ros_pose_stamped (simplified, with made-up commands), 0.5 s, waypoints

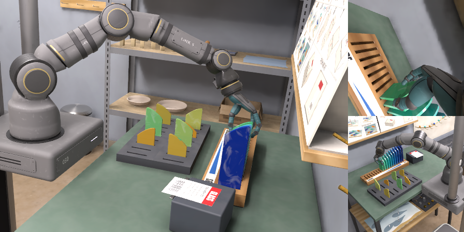R 594 243 101, -4 -26 -96, 99 15 -9, 41, tips 13 11 105, 18 56 104, 3 74 106. Base. Camera 652 -805 498, -23 91 -34, 96 27 8
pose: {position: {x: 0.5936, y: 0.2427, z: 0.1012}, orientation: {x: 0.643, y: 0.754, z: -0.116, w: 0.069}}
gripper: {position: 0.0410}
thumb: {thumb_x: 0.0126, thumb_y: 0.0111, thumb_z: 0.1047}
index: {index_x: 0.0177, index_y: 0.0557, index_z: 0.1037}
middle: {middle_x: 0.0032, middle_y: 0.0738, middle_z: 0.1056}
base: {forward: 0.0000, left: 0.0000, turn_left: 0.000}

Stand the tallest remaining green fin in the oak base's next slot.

pose: {position: {x: 0.5933, y: 0.2428, z: 0.0937}, orientation: {x: 0.643, y: 0.754, z: -0.115, w: 0.069}}
gripper: {position: 0.0263}
thumb: {thumb_x: 0.0120, thumb_y: 0.0191, thumb_z: 0.1037}
index: {index_x: 0.0178, index_y: 0.0555, index_z: 0.1037}
middle: {middle_x: 0.0037, middle_y: 0.0653, middle_z: 0.1046}
base: {forward: 0.0001, left: 0.0000, turn_left: 0.000}
